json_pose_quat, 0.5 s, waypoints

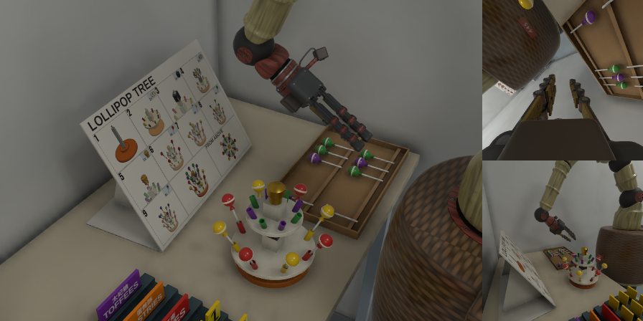R 373 -131 176, -76 -26 -60, 64 -48 -60, 32. Base. Camera -51 712 788, 53 -61 -59, -76 -65 0
{"arm": {"position": [0.373, -0.131, 0.176], "rotation": [0.112, -0.745, -0.496, 0.433], "gripper": 0.032}, "base": [0.000, 0.000, 0.000]}

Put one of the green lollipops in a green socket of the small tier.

{"arm": {"position": [0.399, -0.200, 0.119], "rotation": [0.031, -0.891, -0.255, 0.374]}}
